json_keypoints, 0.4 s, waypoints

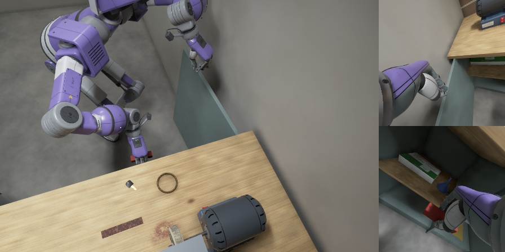R 454 -338 630, 3 -4 -100, 71 -70 5, 23, tips 15 25 124, 21 63 126, 4 63 125, -13 61 122. L 544 -43 997, -1 0 -100, -100 0 1, 0, tips 14 -39 124, 21 -48 125, 4 -49 124, -12 -51 122. Camera 693 -691 1712, -9 49 -87, 90 41 13
{"right": {"points": [449.5, -333.6, 749.9, 438.4, -323.2, 628.9, 468.8, -353.4, 631.2], "thumb": [15.0, 24.8, 124.4], "index": [21.0, 62.7, 125.6], "middle": [4.2, 62.8, 125.2], "ring": [-12.9, 61.5, 122.0]}, "left": {"points": [544.7, -43.0, 1116.8, 533.7, -43.0, 996.9, 553.7, -43.0, 996.8], "thumb": [13.7, -39.1, 124.0], "index": [21.4, -48.2, 124.9], "middle": [4.1, -49.3, 124.4], "ring": [-12.4, -51.1, 121.8]}}

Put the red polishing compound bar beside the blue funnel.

{"right": {"points": [517.7, -402.9, 649.5, 513.0, -397.3, 528.9, 530.9, -419.2, 530.5], "thumb": [12.9, 44.7, 118.5], "index": [21.0, 52.7, 122.6], "middle": [4.2, 60.8, 124.2], "ring": [-11.6, 56.5, 119.4]}, "left": {"points": [623.3, 6.4, 1017.1, 629.1, 9.4, 896.8, 647.9, 15.8, 899.6], "thumb": [15.0, -43.3, 122.3], "index": [21.9, -49.6, 125.0], "middle": [4.1, -49.0, 124.2], "ring": [-12.4, -51.8, 121.8]}}
